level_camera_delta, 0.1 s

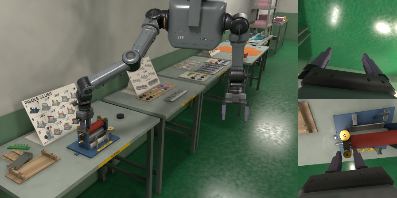R -346 756 1362, -1 100 1, 47 0 88, 36. L 434 581 1180, -2 94 -35, 95 -9 -30, 94. Base. Camera 908, 1 38 92, 100 -2 0

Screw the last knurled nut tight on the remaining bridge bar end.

R501500500500453500500 L500500500 B500500500
